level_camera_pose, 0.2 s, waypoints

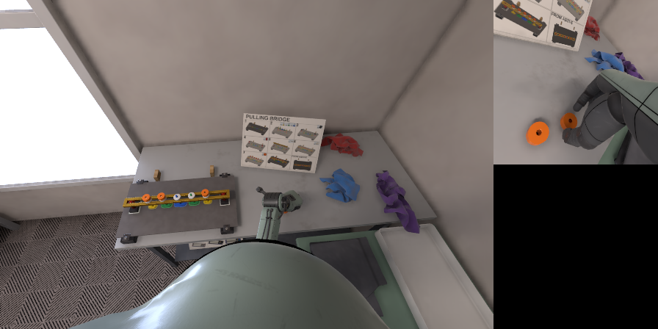R 189 910 431, 0 100 0, 81 0 58, 24, tips 19 26 149, 20 85 150, 8 53 90, -13 48 79. Base. Head 10 53. Camera 948, 0 80 61, 100 0 0
R547728358500600500581500558024t500500500i500500500m500500500r500500500 B500500500 E500500

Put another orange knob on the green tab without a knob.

R547731358500600500581500558016t500506500i501494500 E499500
